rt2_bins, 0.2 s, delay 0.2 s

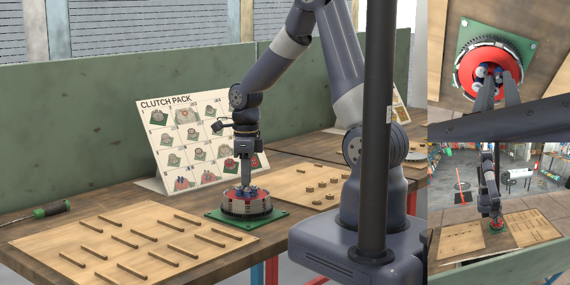R 425 61 954, 0 0 -100, 67 -75 0, 16. Base. Camera -756 1048 1422, 78 -58 -23, -60 -80 -2

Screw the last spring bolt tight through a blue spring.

0 128 128 128 128 128 211 218 128 128 128
